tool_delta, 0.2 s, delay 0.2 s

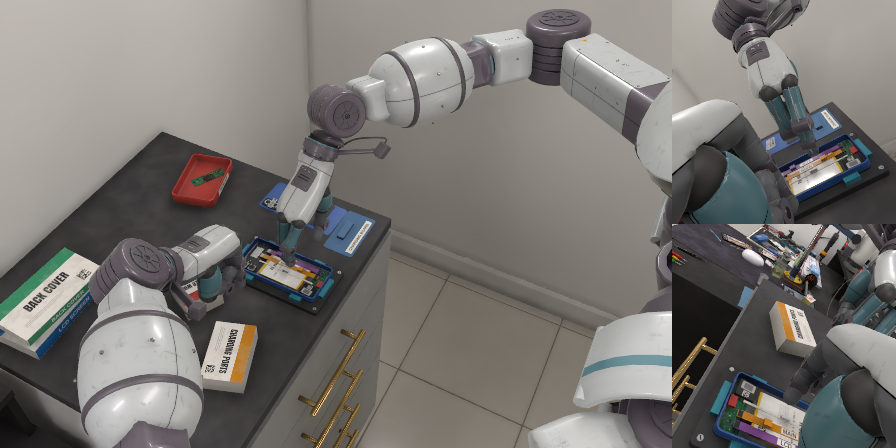R -53 952 832, -3 100 -5, -58 -6 -81, 33, tips 25 24 149, 23 100 153, 8 54 93. L -165 927 730, 21 96 20, -43 28 -86, 0, tips 30 -55 100, 26 -60 154, 8 -54 93. Base. Camera 1911, 0 73 68, 100 0 0

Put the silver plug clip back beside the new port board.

R500500500500500500552t497464503i499530500m500500500 L500500500t500499500i500501500m501500500 B500500500
